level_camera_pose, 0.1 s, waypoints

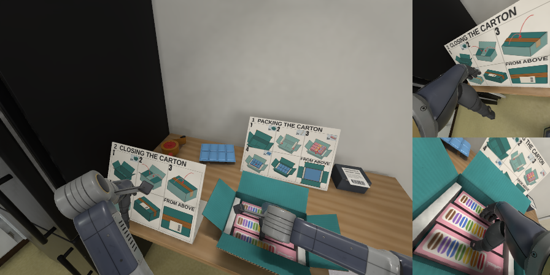R 205 612 354, 0 100 1, 39 -1 92, 68, tips 15 5 124, 21 87 125, 4 90 125, -12 88 122, -28 89 109. L -235 475 331, 0 100 0, 20 0 -98, 96, tips 15 12 123, 21 -106 124, 4 -106 125, -13 -107 122, -28 -104 102. Base. Head -11 33. Camera 685, 0 55 84, 100 0 0
R551653338500600501539499592068t500500500i500500500m500500500r500500500l500500500 L441619333500600500520500402096t500500500i500500500m500500500r500500500l500500500 B500500500 E500500

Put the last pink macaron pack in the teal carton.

R551650338500600500539500592065t500501500i500501500m500495500l501499500 B500500501
